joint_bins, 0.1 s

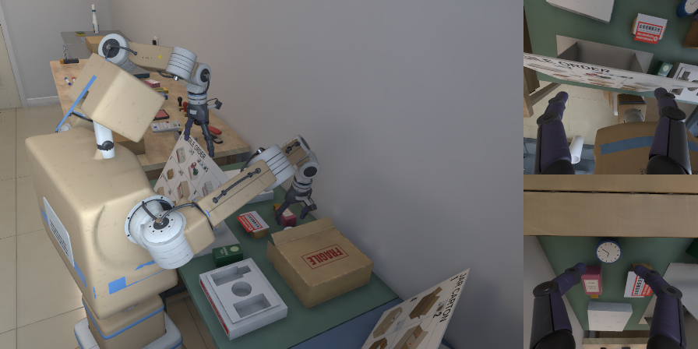R joints 110 2 -134 49 -52 47 -17, 544 -148 915, 3 20 -98, -97 24 2, 72, tips 0 -45 146, 0 43 147. L joints 150 6 -118 88 -75 57 -105, 365 131 1127, 0 0 -100, 0 -100 0, 126, tips 0 75 146, 0 -74 147. Torso joints 453. Base. Camera -251 -855 1684, 59 64 -50, 76 -65 5

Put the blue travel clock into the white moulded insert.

128 128 129 127 126 128 127 146 128 128 128 128 128 128 128 128 128 128 128 128 128 255 128 128 128 128 128 128 128 128 128 128
